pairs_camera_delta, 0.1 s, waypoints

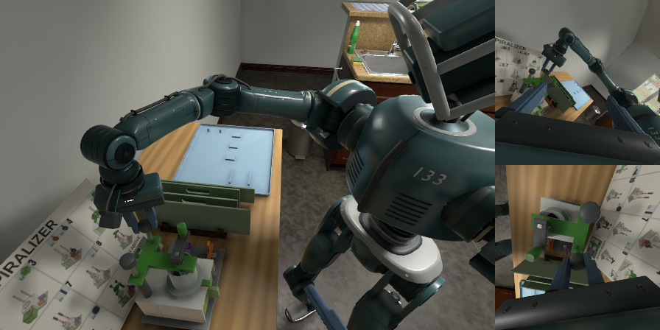R -219 127 538, -1 74 67, -95 21 -24, 26. L 19 168 250, -40 -54 75, 82 -57 3, 110. Base. Camera 715, 1 -75 -66

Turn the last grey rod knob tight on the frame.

R: position x=+0 y=+0 z=+0 rotation rx=-0.3 ry=+15.8 rz=+14.1 grip=-10 | L: position x=+0 y=+0 z=+0 | base forward=-1 left=+0 turn_left=+0.0
